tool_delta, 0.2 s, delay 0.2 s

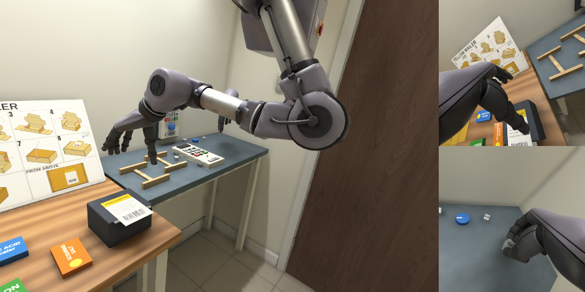R 53 338 1280, 0 100 1, -5 -1 100, 20, tips 15 29 125, 22 64 126, 5 64 126, -12 42 58, -27 39 53. L -192 255 586, 0 100 0, 90 0 -43, 96, tips 15 12 123, 26 -105 124, 5 -106 125, -16 -106 122, -40 -102 103. Base. Camera 443, 4 32 94, 99 -13 0

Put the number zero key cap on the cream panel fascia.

R495461507500499538485t501509498i500495499m500495498r500500500l500500500 L500500500500500500500 B500500500
